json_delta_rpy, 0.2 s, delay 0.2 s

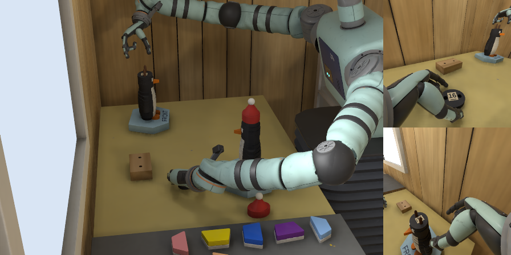R 687 -293 218, -24 59 -77, 93 37 -1, 41, tips 13 2 105, 13 76 106, 6 36 62. L 567 180 16, -19 -71 -67, -97 26 0, 38, tips 13 -5 104, 13 -74 105, 5 -37 62. Base. Camera 625 1424 805, -6 -89 -45, -100 8 -2

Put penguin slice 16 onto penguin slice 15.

{"right": {"position": {"x": -8.0, "y": -16.2, "z": 3.9}, "rotation": {"roll": 0.1, "pitch": 0.3, "yaw": -1.3}}, "left": {"position": {"x": -0.9, "y": -1.0, "z": 0.1}, "grip": 0.15, "thumb": {"thumb_x": 0.1, "thumb_y": 0.0, "thumb_z": 0.0}, "index": {"index_x": 0.0, "index_y": 2.0, "index_z": 0.3}}}
